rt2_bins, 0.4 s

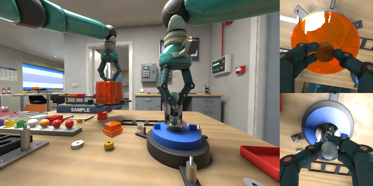R 468 14 135, 1 -1 -100, -45 89 -2, 4, tips 0 -11 144, 12 10 146, -12 9 146. L 610 332 226, 0 0 -100, 37 -93 0, 25, tips 0 21 145, 12 -21 146, -12 -23 146. Base. Camera 186 28 161, 95 31 -3, 31 -95 0

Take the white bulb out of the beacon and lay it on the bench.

0 128 129 139 128 128 130 255 128 126 130 128 129 129 128 129 128 128 128 128 128 128 128 234 128 128 128 128 128 128 128 128 128 128 128 128
